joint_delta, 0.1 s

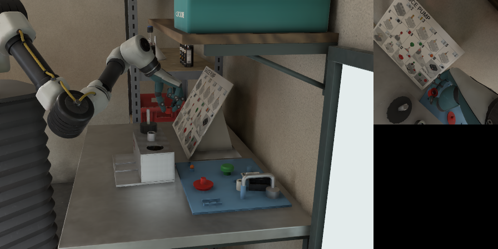R joints 1 45 126 22 -90 46, 423 -400 194, 0 -1 -100, 90 -44 1, 16, tips 15 31 124, 24 62 126, 6 62 125, -10 43 56, -22 42 51. Torso joints 394. Base. Camera -487 -1278 517, 72 63 -29, 66 -75 0

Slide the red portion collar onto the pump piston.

R536384576424378439485t502513496i499492498m500495498r500499500l501499500
